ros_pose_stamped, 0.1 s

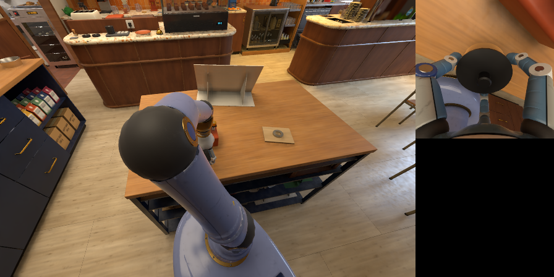R 371 -80 78, 0 0 -100, -30 -95 0, 84, tips 0 -52 147, 43 24 147, -42 23 147. Base. Head -30 48. Camera 8 111 645, 58 -34 -74, -50 -86 0
pose: {position: {x: 0.3714, y: -0.0797, z: 0.0780}, orientation: {x: 0.988, y: -0.154, z: 0.002, w: 0.000}}
gripper: {position: 0.0837}
thumb: {thumb_x: 0.0000, thumb_y: -0.0525, thumb_z: 0.1466}
index: {index_x: 0.0429, index_y: 0.0243, index_z: 0.1466}
middle: {middle_x: -0.0419, middle_y: 0.0228, middle_z: 0.1467}
base: {forward: 0.0000, left: 0.0000, turn_left: 0.000}
head: {pan: -0.528, tilt: 0.835}

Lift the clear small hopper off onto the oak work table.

pose: {position: {x: 0.3714, y: -0.0796, z: 0.0798}, orientation: {x: 0.988, y: -0.154, z: 0.002, w: 0.000}}
gripper: {position: 0.0828}
thumb: {thumb_x: 0.0000, thumb_y: -0.0535, thumb_z: 0.1466}
index: {index_x: 0.0439, index_y: 0.0243, index_z: 0.1466}
middle: {middle_x: -0.0429, middle_y: 0.0228, middle_z: 0.1467}
base: {forward: 0.0000, left: 0.0002, turn_left: 0.000}
